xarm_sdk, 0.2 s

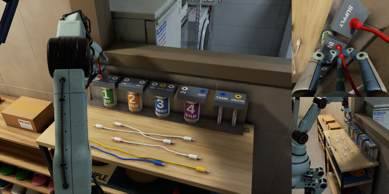R 580 261 186, 32 -4 -95, 95 0 32, 9, tips 0 -11 146, 11 7 146, -13 8 146. Base. Camera -277 -303 718, 76 31 -57, 34 -94 -5
arm.set_servo_cartesian([579.7, 260.7, 185.9, 161.3, 2.3, 89.3])
arm.set_gripper_position(56)
arm.move_thumb(0.0, -10.6, 145.6)
arm.move_index(10.6, 6.5, 145.9)
arm.move_middle(-13.0, 7.5, 145.8)
base.move(0.0, 0.0, 0.0)

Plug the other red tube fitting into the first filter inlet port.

arm.set_servo_cartesian([580.2, 260.7, 181.5, 161.3, 2.4, 89.3])
arm.set_gripper_position(0)
arm.move_thumb(0.0, 3.1, 137.8)
arm.move_index(-7.4, -1.6, 134.9)
arm.move_middle(5.0, 0.2, 135.7)
base.move(-0.1, 0.0, 0.0)
